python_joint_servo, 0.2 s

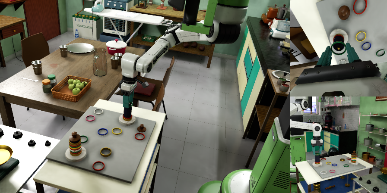R joints 56 72 -120 130 57 -81 82, 688 24 127, 0 0 -100, 1 100 0, 48. Torso joints 519. Base. Camera 335 1036 817, 22 -83 -52, -95 -30 8
arm.servo_j([0.973, 1.257, -2.090, 2.266, 0.994, -1.418, 1.432])
arm.gripper.move(0.048)
torso.move(0.519)
base.move(0.000, 0.000, 0.000)

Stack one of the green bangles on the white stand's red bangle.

arm.servo_j([0.973, 1.223, -2.128, 2.227, 0.948, -1.395, 1.421])
arm.gripper.move(0.044)
